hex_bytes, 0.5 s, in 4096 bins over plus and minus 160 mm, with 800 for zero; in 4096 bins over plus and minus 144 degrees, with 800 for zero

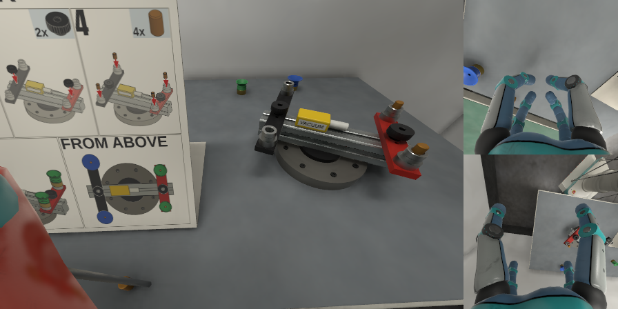R 489 -102 90, 0 100 0, -83 0 56, 126, tips 0 -73 123, 72 0 123, 0 72 123, -72 0 123. L -489 168 451, 1 100 0, 98 -1 -20, 27, tips 0 20 123, 21 0 123, 0 -20 123, -20 0 123. Base. Head 34 46. Camera 258, 0 72 70, 100 0 0

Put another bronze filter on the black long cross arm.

8008008008008008000008008008008008008008008008008008008007662798A4803803797C92800800800800800800800800800800800800800800800800800
